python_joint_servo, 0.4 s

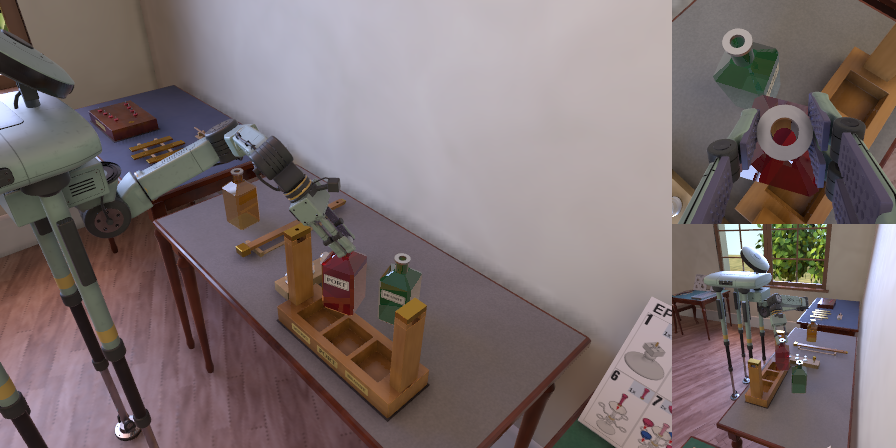R joints 11 107 72 97 -77 -83 126, 540 -553 1024, 36 -52 -78, -83 -56 -1, 36. Torso joints 575. Base. Camera -95 -1180 1692, 57 59 -57, 71 -70 -1
arm.servo_j([0.188, 1.865, 1.251, 1.688, -1.351, -1.452, 2.199])
arm.gripper.move(0.036)
torso.move(0.575)
base.move(0.000, 0.000, 0.000)

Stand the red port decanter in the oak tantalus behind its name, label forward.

arm.servo_j([0.301, 1.794, 1.242, 1.597, -1.404, -1.341, 2.500])
arm.gripper.move(0.023)
